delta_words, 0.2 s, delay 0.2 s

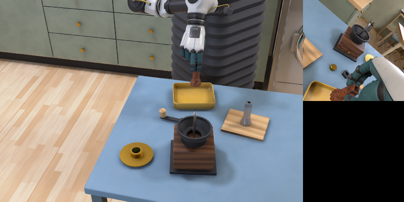R 137 740 1148, 0 100 -1, -21 -1 -98, 15, tips 15 31 124, 24 60 125, 5 61 125, -10 43 56, -22 41 51. Base. Camera 902, -2 61 79, 100 3 0

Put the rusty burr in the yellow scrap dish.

R left 5 down 31 away 26 cw 1 close 14t502521493i498491497m500490495r500500500l501499501 B500500500
